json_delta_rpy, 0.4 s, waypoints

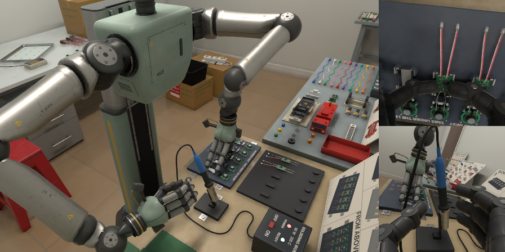R 363 -265 122, 26 96 10, 87 -27 42, 38, tips 0 -29 145, 23 27 146, 0 27 146, -23 27 147. L 339 31 9, 0 -7 -100, 0 100 -7, 11, tips 0 16 129, 23 -93 137, 0 -13 131, -23 -102 129. Base. Camera 698 -694 711, -48 67 -57, 83 56 -4

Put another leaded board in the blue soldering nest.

{"right": {"position": {"x": 0.4, "y": 0.5, "z": -0.4}, "thumb": {"thumb_x": 0.0, "thumb_y": 0.1, "thumb_z": 0.1}, "index": {"index_x": 0.0, "index_y": 0.6, "index_z": 0.4}, "middle": {"middle_x": 0.0, "middle_y": -0.4, "middle_z": 0.3}, "ring": {"ring_x": 0.0, "ring_y": -0.1, "ring_z": 0.1}}, "left": {"position": {"x": 0.4, "y": -0.3, "z": -0.6}, "grip": 0.07, "thumb": {"thumb_x": 0.0, "thumb_y": 0.0, "thumb_z": 0.9}, "index": {"index_x": 0.0, "index_y": -1.0, "index_z": 0.0}, "middle": {"middle_x": 0.0, "middle_y": 1.0, "middle_z": 0.0}, "ring": {"ring_x": 0.0, "ring_y": -1.0, "ring_z": 0.0}}, "base": {"forward": -0.3, "left": 0.1, "turn_left": 0.0}}
